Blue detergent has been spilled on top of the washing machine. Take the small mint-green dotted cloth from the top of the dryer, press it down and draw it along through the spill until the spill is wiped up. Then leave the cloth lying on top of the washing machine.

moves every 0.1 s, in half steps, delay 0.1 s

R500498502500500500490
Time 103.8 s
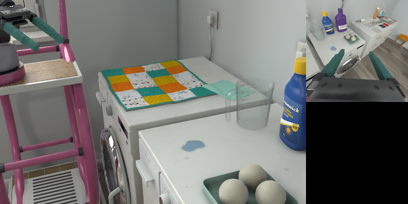C525 R434557460577549459456494410080e358455546

R509502511500498500500
R525510523500496500500
R546522540500492502500
R562530556500490502500
R573536565502488502500
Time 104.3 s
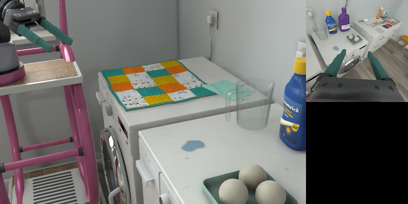C525 R445563469579549464462494408070e361455543

R580538570502486502500
R582540572502484502500
R578540576502484502500
R578540576500486502500
R578538574500486502500
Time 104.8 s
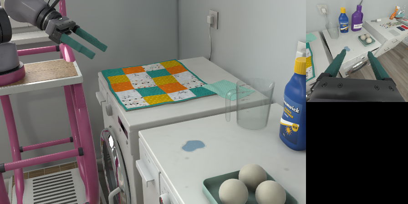C525 R464573486582551474474494404070e372457535

R580540572502486502500
R578540572502486502500
R578538574502486502500
R578538574500486502500
R578538572500486502500
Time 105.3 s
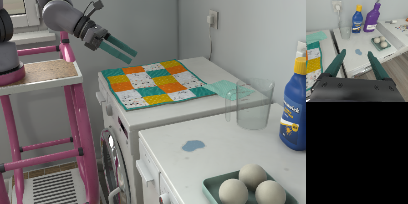C525 R488585507583554486488494401070e391463529

R578540572502486502500
R576540571502484502500
R576540573502484502500
R576538571502486502500
R576538571502486502500e574540523
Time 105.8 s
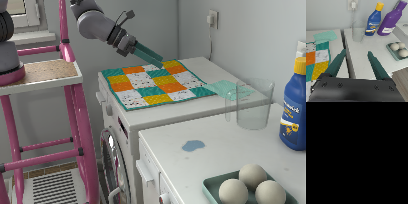C525 R509596526583556499501496400070e410473528

R576538571500486502500e574540539
R578538574500486502500e570542540
R576540571502486502500e568546540
R576538571502486502500e564548538
R576538573500486502500e559550533
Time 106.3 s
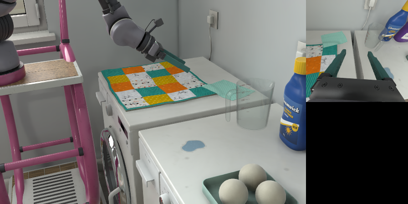C525 R530607545581558510515497401070e429485538

R574538571500486502500e556552535
R574538571502486502500e555556531
R576538571502486502500e552560516
R574538569502486500500
R574538569500486500500
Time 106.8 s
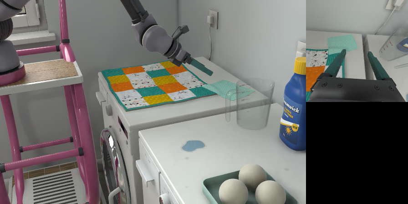C525 R549617562578559520526498404070e443500544

R574538571500486502500
R574538571502486502500
R571536567502486502500
R567534564502488502500
R554526551502490500500
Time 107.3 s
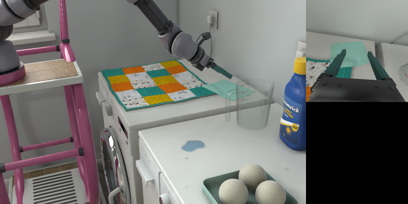C525 R571629582573561531539500408070e455521543

R536516534500492500500
R520506520
hold
hold
hold
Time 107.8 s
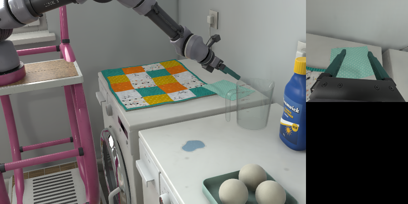C525 R575631585572561533541500409070e458529541

hold
hold
R496494500
hold
hold
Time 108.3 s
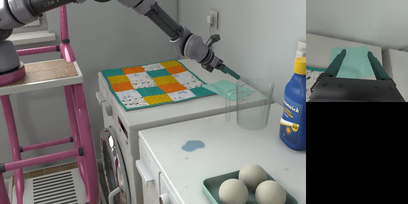C525 R575631585572561533541500409070e458529541

hold
R506514503
R518534504
R524550505
R526550505
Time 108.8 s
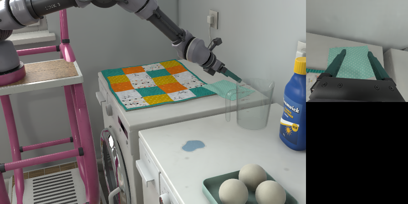C525 R578637586572561533541500409070e460537541

R516544504
R508534503
R502524502
R498518500
R498506500
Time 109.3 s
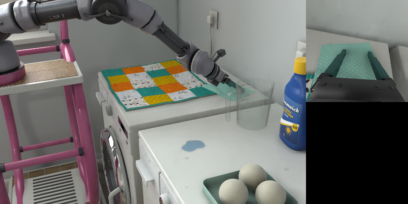C525 R581647586572561533541500409070e462547541

hold
R498502500500500500500
hold
hold
R496502502500500500496
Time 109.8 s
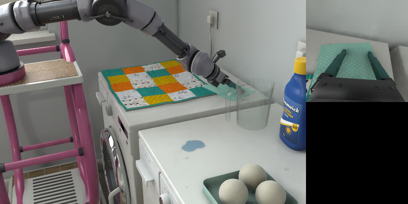C525 R581647586573560533541500409070e462548541

hold
hold
hold
R496502500498500502496
hold
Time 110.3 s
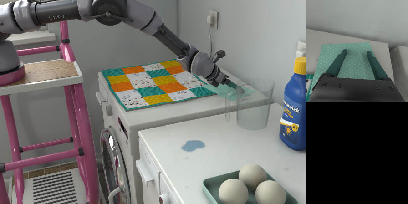C525 R581647586573560533541500409062e462547541

R496502502500500502496
hold
R496502500500500500496
hold
R496502502498500500496
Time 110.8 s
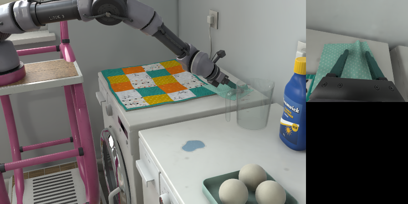C525 R581647586573560533541500409051e462547541

hold
R498502502500500502496
hold
R496502500500500502496
hold
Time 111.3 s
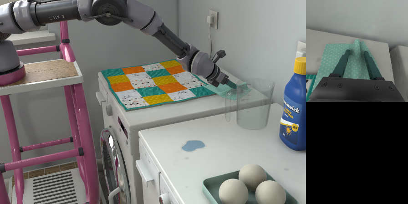C525 R581647586572560533541500409043e462547541

R496502502498500500496
hold
R496502502500498500496
hold
R498502500500500502496
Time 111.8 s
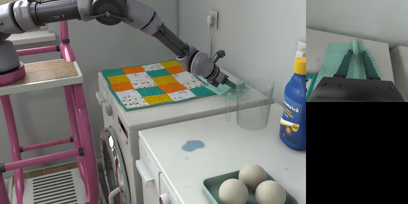C525 R581647586573560534542500409035e462548541

hold
R496502500500500502496
hold
R496502502498500500496
hold
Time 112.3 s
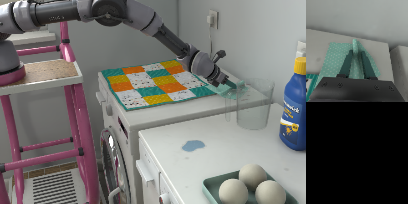C525 R581647586573560533542500409023e462548541

R496502502500500502496
hold
R498502500500500500496
hold
R496502502498500500496
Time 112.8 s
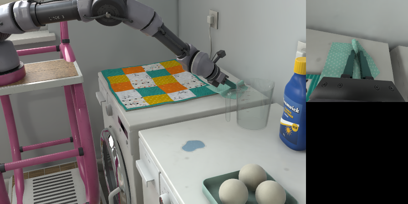C525 R581647586573560533542500409011e462548541

hold
R496502502500500502497
hold
R496502500500500502497
hold
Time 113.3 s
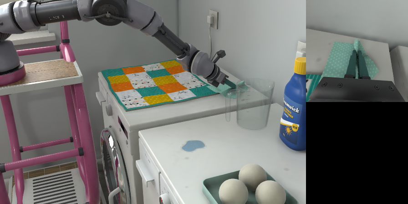C525 R581647586572560533542500409003e462548541

hold
hold
R494482497
R491460491500500500505
R487432486500502500500
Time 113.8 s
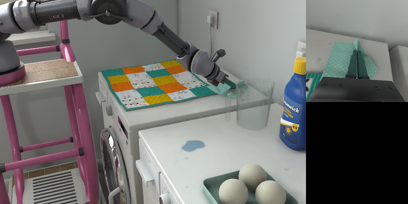C525 R580642585572560533542500409003e462544540

R484416482
R478408477
R472410466e469424458
R463420451500504502500e465424456
R455434438500506502500e461424459
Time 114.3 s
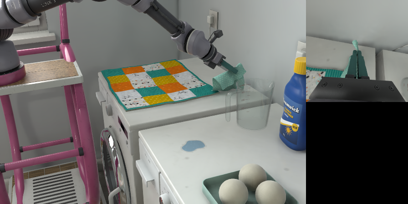C525 R574621577573561532540500408003e454523533

R446456425500508502500e460428465
R441472419498508502500
R438486414498510504500
R436492412500510504500
R438498410500508504500
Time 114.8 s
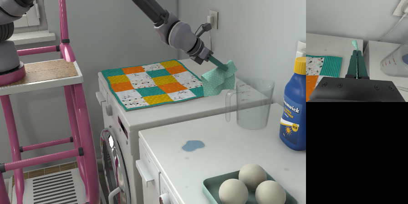C525 R557615552574563524531500405003e444506525

R438498410500508502500
R436502412500510502500
R436504412498510502500e464476462
R438508412498508504500e465482454
R438512414500508504500e467488454
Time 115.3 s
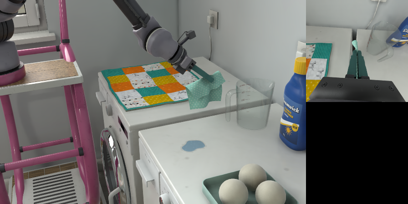C525 R542616530574565518524500403003e434499513

R438516414500508502500e469492456
R440518412500508502500e469496454
R443518419500508502500e471498456
R448516427500508502500e472498461
R460510445498506502500e479500471
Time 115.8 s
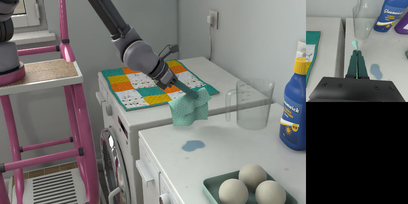C525 R525621506574566512516500401003e426498502

R474506465498504502500e486500482
R488502484e495500491
Re498500498
hold
R498498502
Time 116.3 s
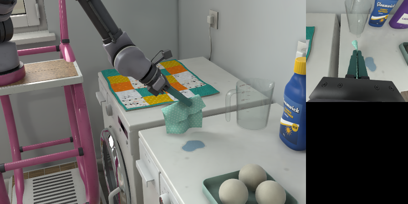C525 R523622503574567511515500401003e424498499

hold
hold
R500498502
R502498504
hold
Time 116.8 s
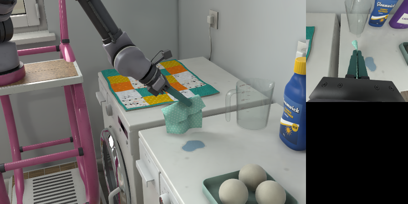C525 R523622503574567511515500401003e424498499

hold
hold
hold
hold
hold
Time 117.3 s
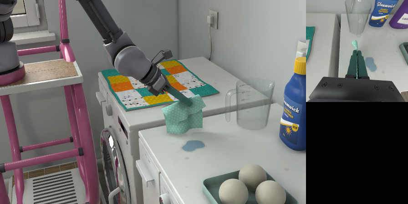C525 R523622503574567511515500401003e424498499

hold
hold
hold
hold
hold
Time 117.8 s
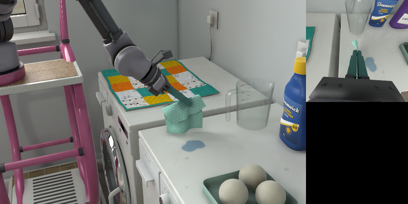C525 R523622503574567511515500401003e424498499

hold
R503514488
R507532473
R511550459
R514558451
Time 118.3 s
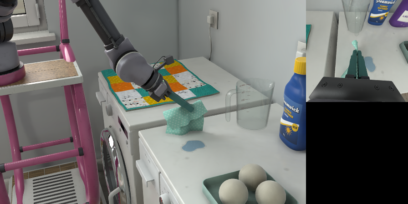C525 R525629498573567511516500401003e426504495

R516564448
R516562448
R516552453
R513542457
R511530461
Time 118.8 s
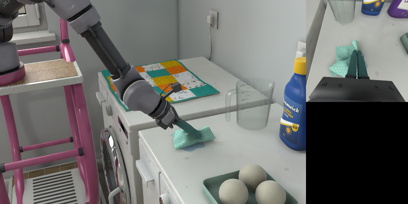C525 R530646484573567511515500401003e428522483

R511518461
R515506455
R517502444500500500500
R517502438e471548454
R517500438e501526490
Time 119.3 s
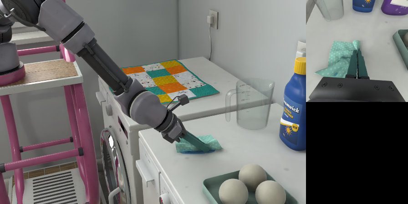C525 R534647470574566512516500401003e421533471

R516494452e520502516
R512482467e522486523
R506454485
R500424496
R500406498
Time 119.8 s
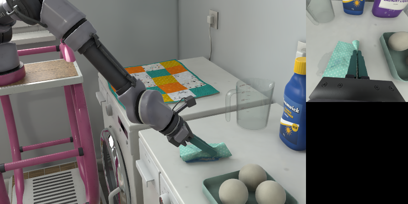C525 R536636463574567511515500401003e424527477

R501404490
R504426466
R507454444
R507482436
R506498446
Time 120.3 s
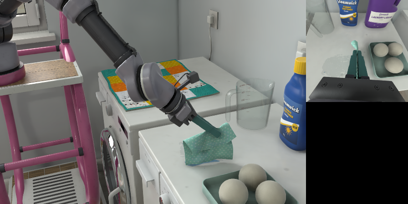C525 R538623451573567512516500401003e426518483

R501520476
R493534509
R486550537
R482560550
R481564556
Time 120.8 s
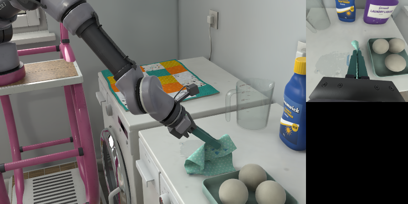C525 R535635457574567511515500401003e425524479

R482560554
R482552548
R485538543
R487524543e480522478
R484514547e500498500
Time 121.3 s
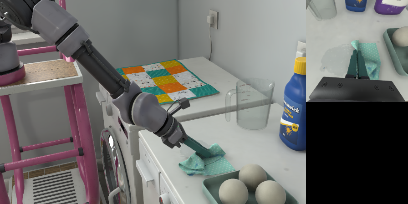C525 R532646468574567511515500401003e419533469

R482506554e517474524
R479502562
R478502566
R478502566
R478502564
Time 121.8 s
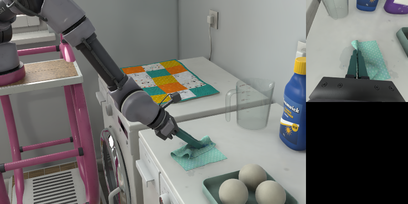C525 R526647484574566511515500401003e426523480

R478502564
R478502566
R478502566
R478502564e523482543
R481502562e522486539
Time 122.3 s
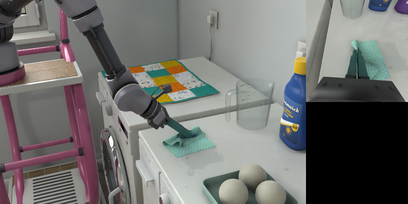C525 R521647499574566511515500401003e433516493

R494502552
R508502533
R516502500
R520502470
R521502444
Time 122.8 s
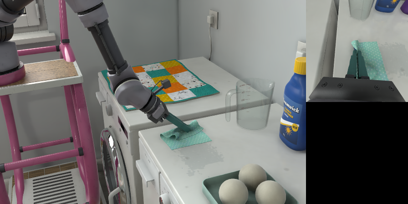C525 R523647503574566511516500401003e435516496

R522502432
R523502428
R525502426e469538438
R523502426
R523502428
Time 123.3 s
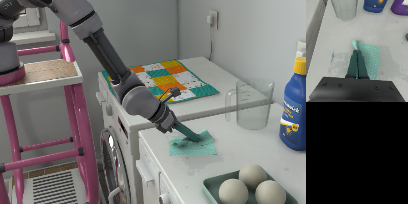C525 R530647484574566512516500401003e427524481

R519502438
R514502451
R505502472
hold
R500502496
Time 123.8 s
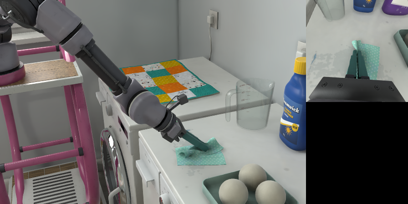C525 R532647476574566512516500401003e421532472

hold
hold
hold
hold
R498502498
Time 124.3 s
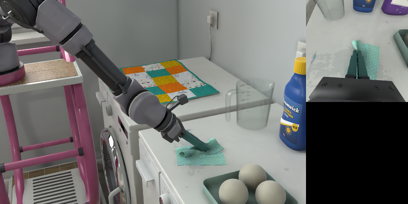C525 R532647476574566512516500401003e421532472

R498490498
R500470498
R500440500e471472491
R500416502e445474471
R497404508e437472468
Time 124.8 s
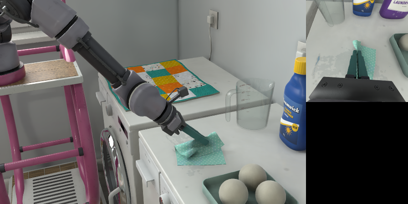C525 R532636475574567511515500401003e415526469

R493412521e461454493
R489438543e510420550
R485466557e548404592
R485484563e555418601
R479492574500500502500e547436596
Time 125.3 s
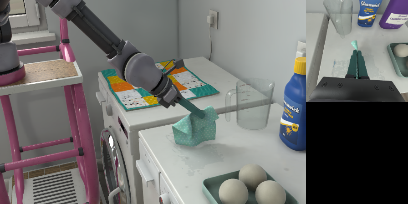C525 R529622488574567512516500401003e417508483

R475496594e546442602
R471498605e544448608
R471500607498502502500e536456603
R472500599e528466590
R476500586500500502500e521474577
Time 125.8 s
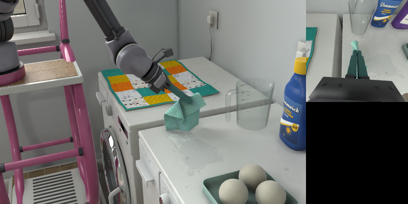C525 R522622515573568511515500401003e428495509

R483508558e518490550
R493520527500500502500e518508520
R503536492
R512550467
R514560453
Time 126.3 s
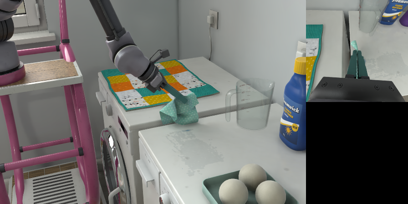C525 R522630517572568511515500401003e433499513

R516564448
R516560450
R514552453
R511538459
R510526463
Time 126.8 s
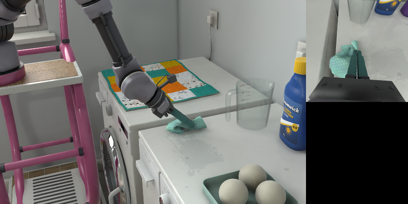C525 R526645503572568511515500401003e438514501

R513514461
R516504452
R515502441e476528445
R517502438
R517502438500500500500
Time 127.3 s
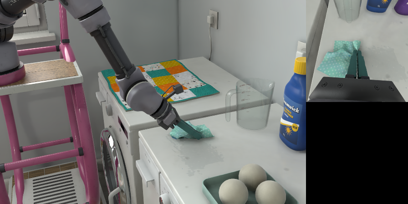C525 R531647488572568511515500401003e433521489

R519502440
R517502444
R514502453
R508502467
hold
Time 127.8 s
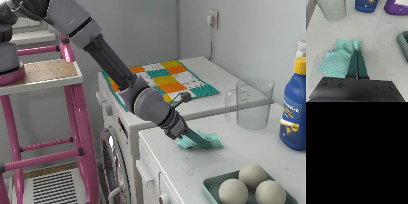C525 R535647477573568512516500401003e426530477

hold
hold
hold
R498502500
hold
